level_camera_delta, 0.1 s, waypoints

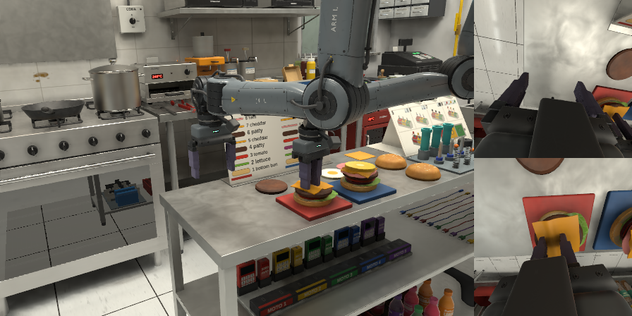R 184 375 944, 0 100 1, 79 0 61, 28. L -73 328 941, 0 100 -1, 87 1 50, 94. Base. Camera 1246, -1 30 95, 100 3 0

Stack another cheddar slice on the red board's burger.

R501501500499499499513 L500500500500500500501 B499500500
